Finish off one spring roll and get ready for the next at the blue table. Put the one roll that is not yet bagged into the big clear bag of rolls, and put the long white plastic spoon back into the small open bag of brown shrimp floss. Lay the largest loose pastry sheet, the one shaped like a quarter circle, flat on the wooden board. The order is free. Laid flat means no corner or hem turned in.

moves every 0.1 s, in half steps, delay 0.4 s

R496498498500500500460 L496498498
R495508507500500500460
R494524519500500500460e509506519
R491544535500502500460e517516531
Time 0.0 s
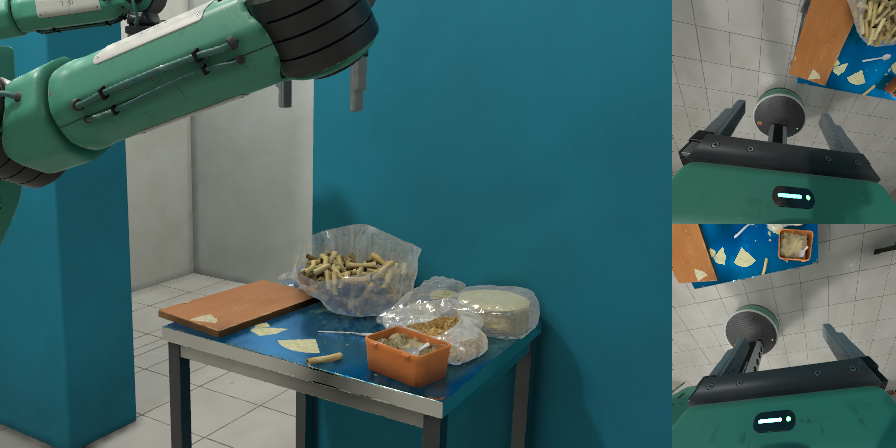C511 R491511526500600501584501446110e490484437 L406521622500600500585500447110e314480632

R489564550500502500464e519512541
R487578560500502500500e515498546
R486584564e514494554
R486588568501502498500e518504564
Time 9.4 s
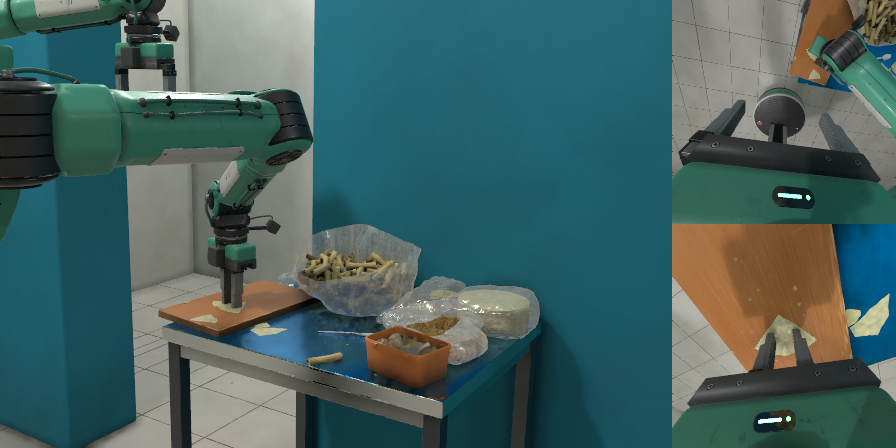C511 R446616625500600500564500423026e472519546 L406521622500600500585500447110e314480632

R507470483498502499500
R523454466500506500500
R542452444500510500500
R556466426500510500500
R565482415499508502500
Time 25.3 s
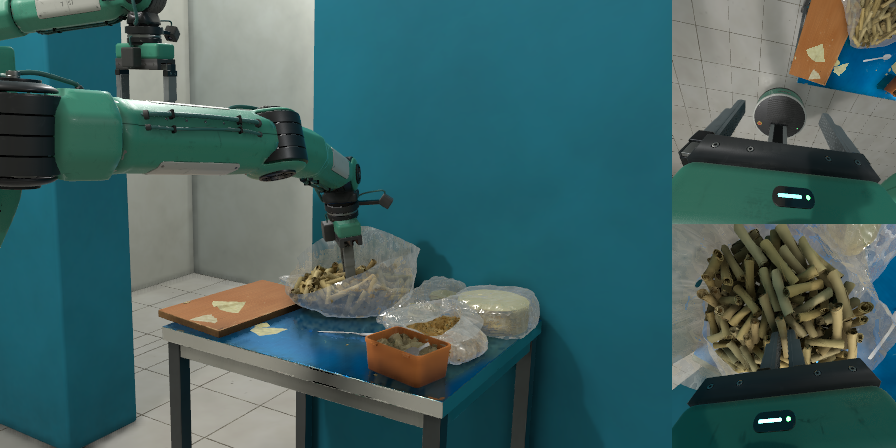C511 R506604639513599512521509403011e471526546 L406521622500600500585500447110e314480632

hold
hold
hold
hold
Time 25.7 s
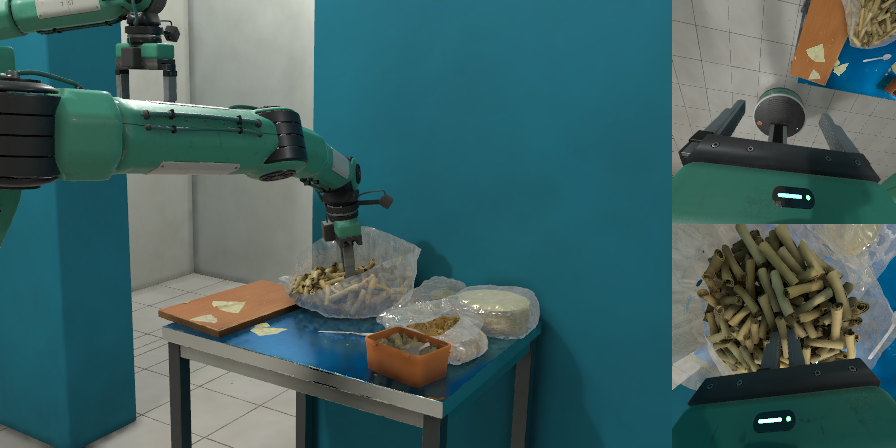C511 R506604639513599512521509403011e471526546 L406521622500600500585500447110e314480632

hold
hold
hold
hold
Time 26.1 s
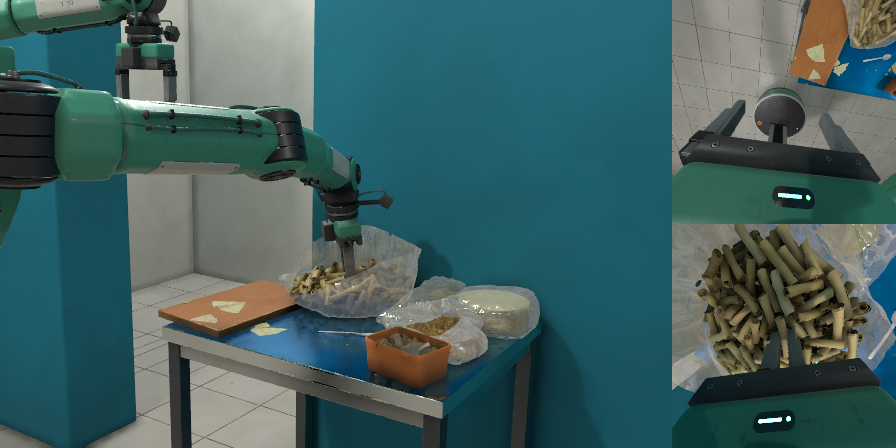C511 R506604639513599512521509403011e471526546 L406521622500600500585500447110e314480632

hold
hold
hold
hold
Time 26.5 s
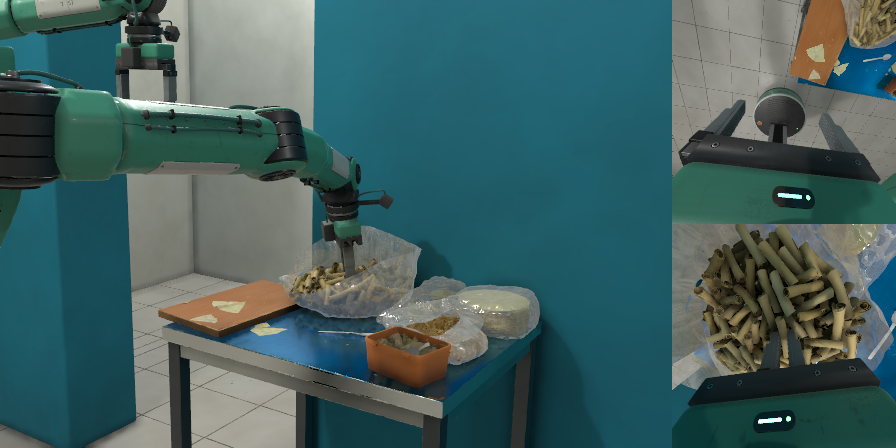C511 R506604639513599512521509403011e471526546 L406521622500600500585500447110e314480632

hold
hold
hold
hold
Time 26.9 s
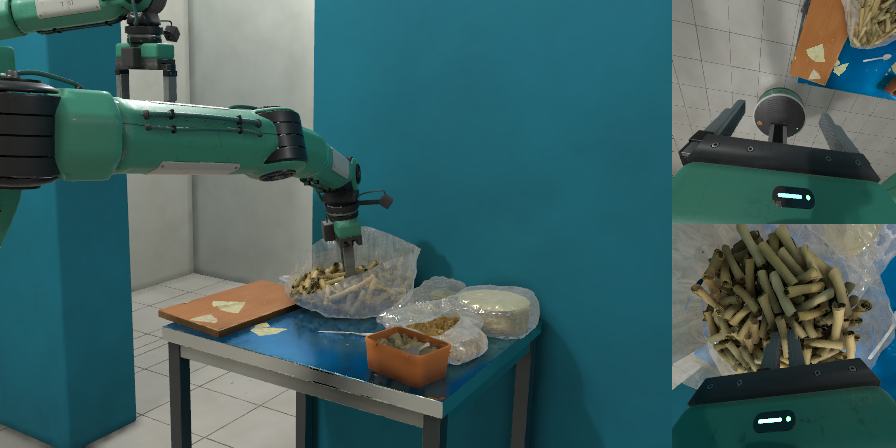C511 R506604639513599512521509403011e471526546 L406521622500600500585500447110e314480632

hold
hold
hold
hold
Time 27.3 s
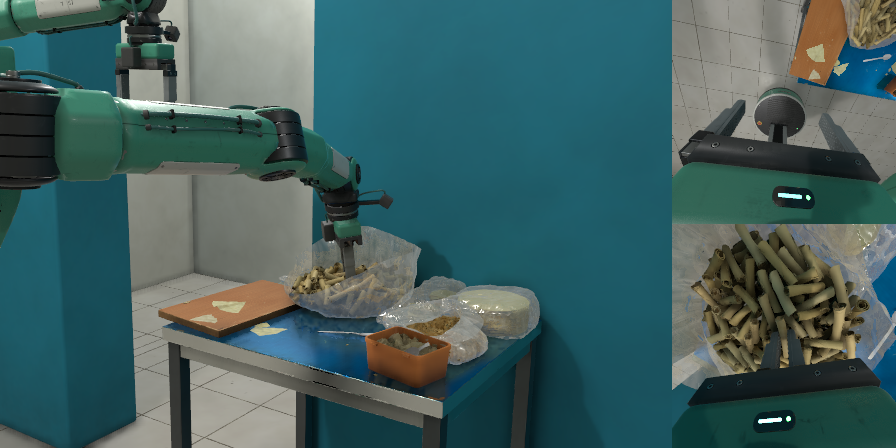C511 R506604639513599512521509403011e471526546 L406521622500600500585500447110e314480632

R497500497
R497504497
R499506497
R499506497
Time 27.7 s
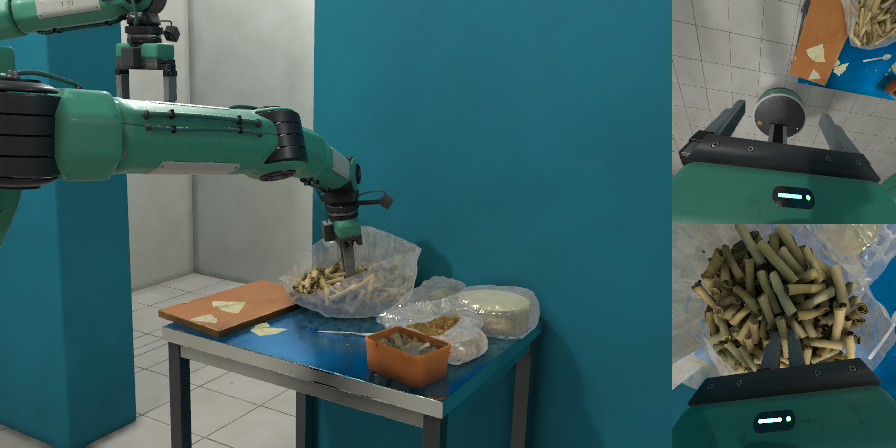C511 R506604639513599512521509403011e471526546 L406521622500600500585500447110e314480632

R497496497
hold
hold
hold
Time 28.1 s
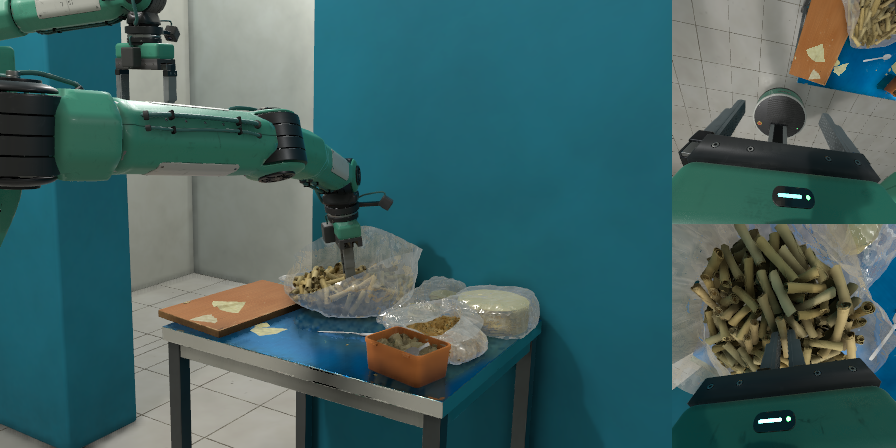C511 R506605639513599512521509403011e470527547 L406521622500600500585500447110e314480632

R497496497
hold
hold
hold
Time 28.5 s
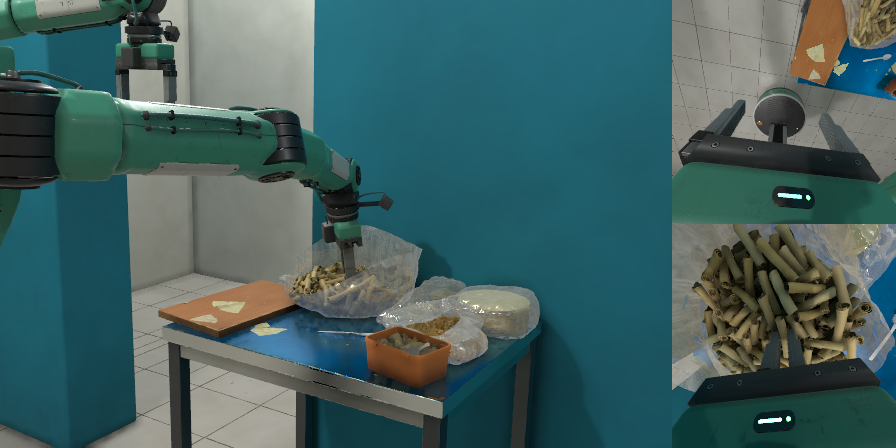C511 R506605639513599512521509403011e470526547 L406521622500600500585500447110e314480632

hold
hold
hold
hold
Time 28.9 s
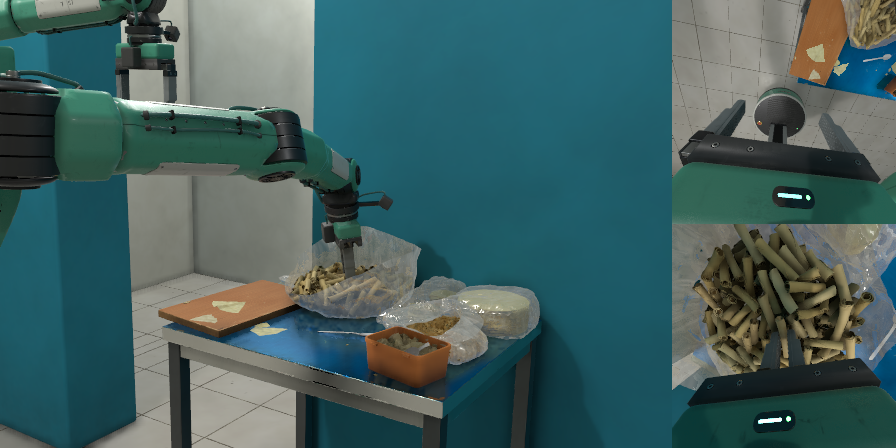C511 R506605639513599512521509403011e471526547 L406521622500600500585500447110e314480632

hold
R497498497500500500512
hold
hold
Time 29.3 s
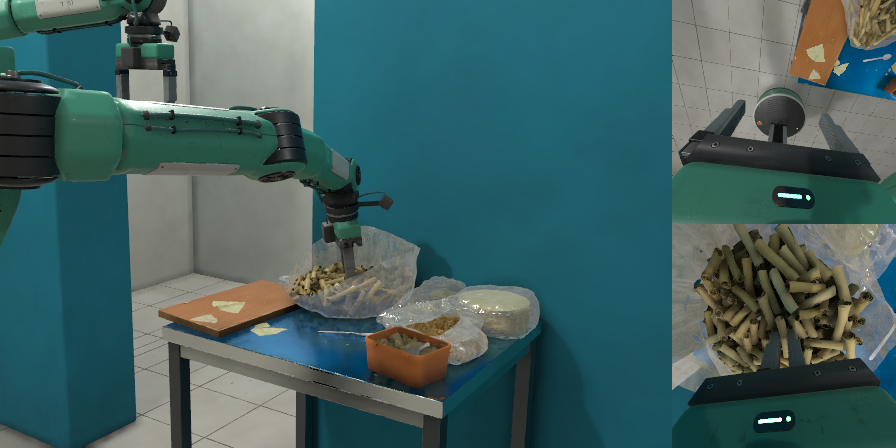C511 R506605639513599512521509403011e471526547 L406521622500600500585500447110e314480632

hold
hold
hold
R498488495
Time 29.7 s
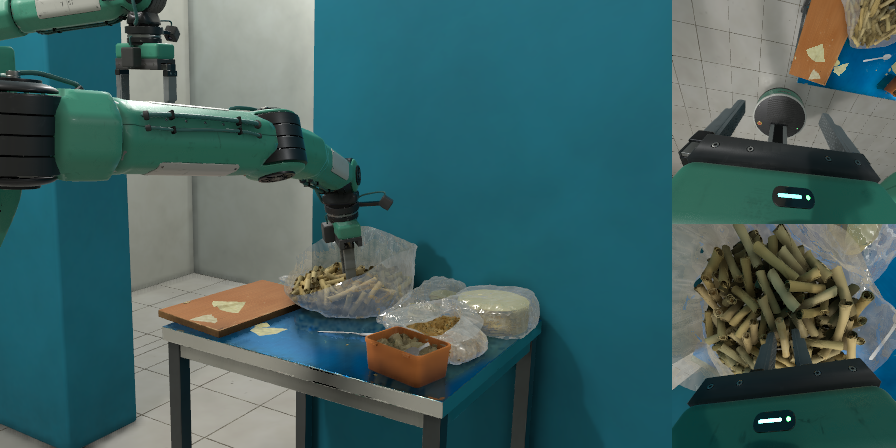C511 R506605639512599511521509403023e470526547 L406521622500600500585500447110e314480632

R494470493
R493448491
R490430487
R489418484501504503500
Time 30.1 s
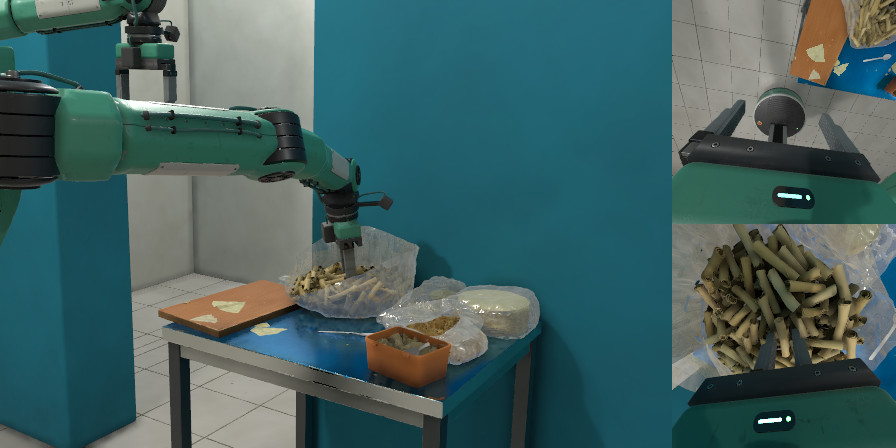C511 R506605639512599511521509403023e470526547 L406521622500600500585500447110e314480632

R491414481501510509500
R496430459499520517500
R503462427498532530500
R510484402499538537500
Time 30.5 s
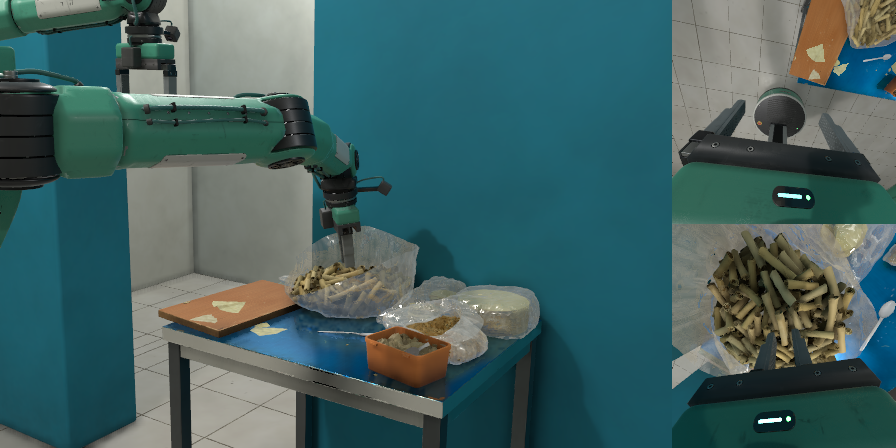C511 R504595638513599512521509403023e475519543 L406521622500600500585500447110e314480632

R513494390499538537500
R513500390499540537500
R509508397498544540500e544518403
R506524411498542540500e533528418
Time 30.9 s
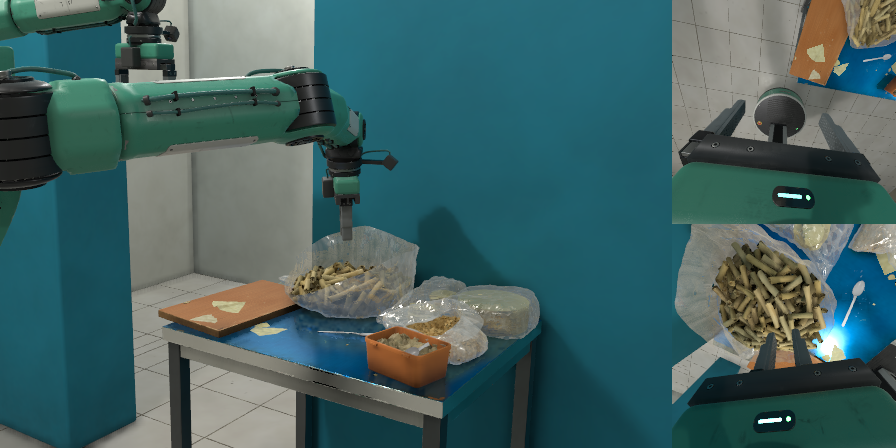C511 R503581632505599511509510401023e483511533 L406521622500600500585500447110e314480632

R506546426498536534500e523538432
R505572443499524523500
R502592464
R501594483499502502500
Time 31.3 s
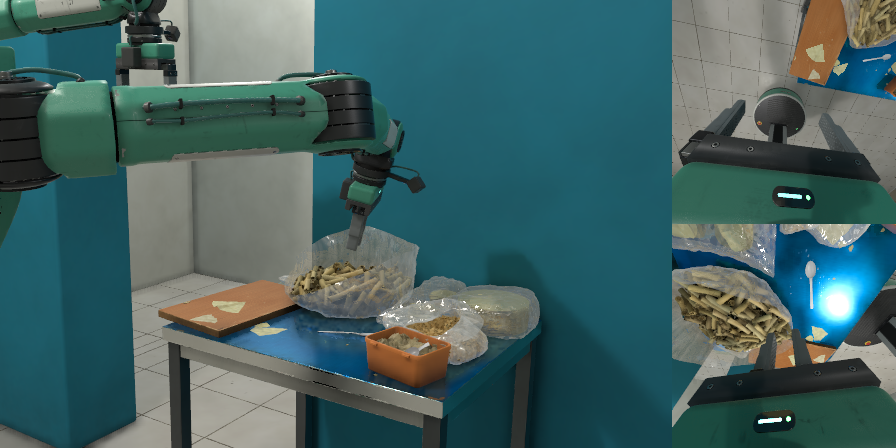C511 R507581606477596514471507404023e496512509 L406521622500600500585500447110e314480632

R498582495
R497562497
R499540497
R498520499
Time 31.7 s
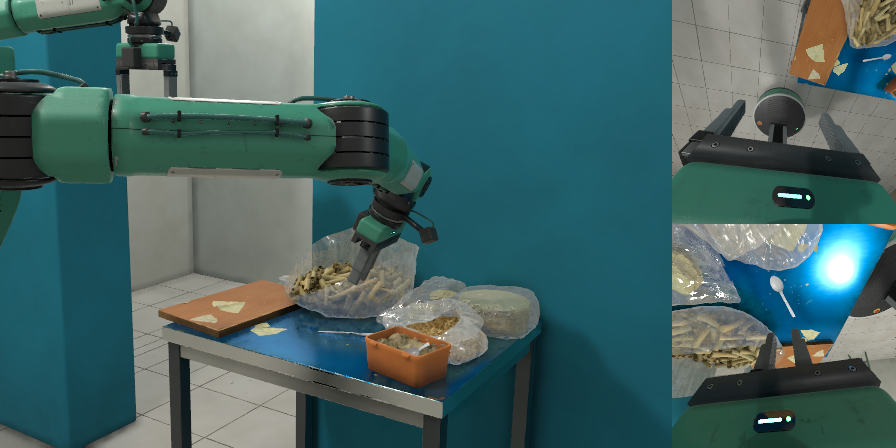C511 R508596594464591519454500411023e500521498 L406521622500600500585500447110e314480632

hold
hold
R496498498
hold
